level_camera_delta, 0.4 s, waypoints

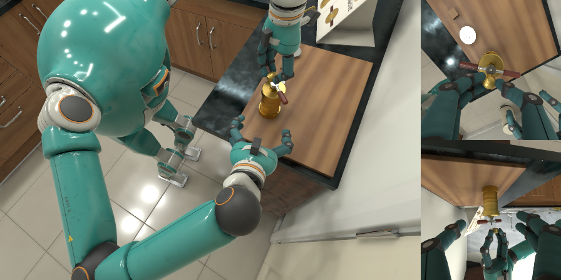R 73 447 246, 29 45 84, -95 1 33, 88, tips 0 -53 145, 12 52 147, -12 52 146. L 108 407 372, 1 100 0, 42 0 -91, 15, tips 0 15 145, 12 -17 147, -12 -17 147. Base. Camera 1407, -10 89 44, 99 11 0

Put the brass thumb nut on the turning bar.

R500500500500500500499t500500500i500500500m500500501 L506504501500500500485t500486494i500512496m500512496 B500500500
